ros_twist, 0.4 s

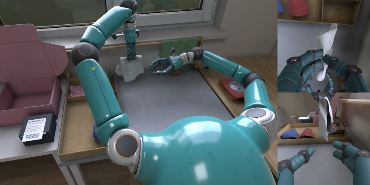R 574 8 155, 1 95 -30, 100 -1 0, 39, tips 0 -29 146, 12 28 147, -12 27 147. L 585 130 241, 0 0 -100, 100 0 0, 0, tips 0 6 143, 12 -7 145, -12 -7 146. Base. Camera -226 253 721, 74 -15 -65, -20 -98 0

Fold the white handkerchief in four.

right_twist: {linear: {x: 0.006, y: 0.022, z: 0.010}, angular: {x: 0.02, y: 0.00, z: 0.00}}
right_gripper: {position: 0.039}
right_thumb: {thumb_x: 0.000, thumb_y: 0.000, thumb_z: 0.000}
right_index: {index_x: 0.000, index_y: 0.000, index_z: 0.000}
right_middle: {middle_x: 0.000, middle_y: 0.000, middle_z: 0.000}
left_twist: {linear: {x: 0.000, y: 0.000, z: 0.000}, angular: {x: 0.00, y: 0.00, z: 0.00}}
left_gripper: {position: 0.000}
left_thumb: {thumb_x: 0.000, thumb_y: 0.000, thumb_z: 0.000}
left_index: {index_x: 0.000, index_y: 0.000, index_z: 0.000}
left_middle: {middle_x: 0.000, middle_y: 0.000, middle_z: 0.000}
cmd_vel: {linear: {x: 0.000, y: 0.000}, angular: {z: 0.000}}
